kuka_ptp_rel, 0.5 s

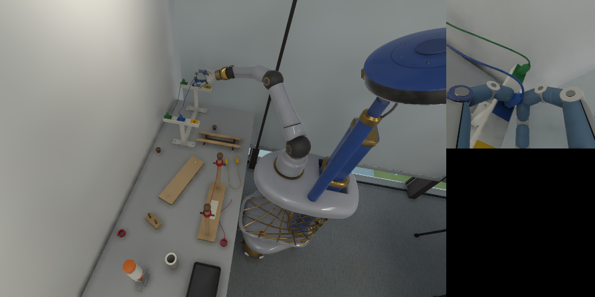R joints 56 55 16 66 73 37 -26, 685 -432 238, 91 3 -41, 10 -98 15, 9, tips 0 -19 132, 8 5 129, -5 7 129. Torso joints 539. Base. Camera 304 785 1175, 9 -62 -78, -98 -20 5

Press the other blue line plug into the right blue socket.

PTP_REL {A1 -0.02, A2 1.79, A3 0.20, A4 -0.94, A5 0.23, A6 -0.02, A7 -0.49}
GRIP(0.0)
SET_thumb({thumb_x 0.0, thumb_y -0.1, thumb_z 0.9})
SET_index({index_x 0.3, index_y 0.4, index_z 1.6})
SET_middle({middle_x -3.0, middle_y -1.4, middle_z 2.7})
